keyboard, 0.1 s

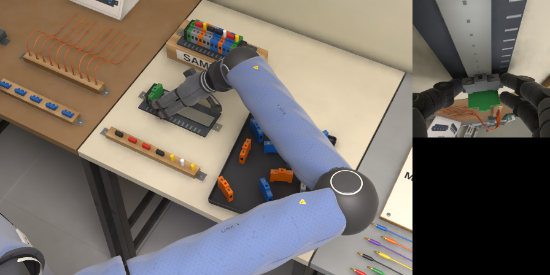R -128 1328 1119, -60 74 32, -60 -14 -79, 55, tips 0 -39 177, 15 38 178, -15 40 178. Base. Camera 2181, -2 80 60, 100 2 0

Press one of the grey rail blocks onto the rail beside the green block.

> x6 thumb 0 2 0 index 0 -1 0
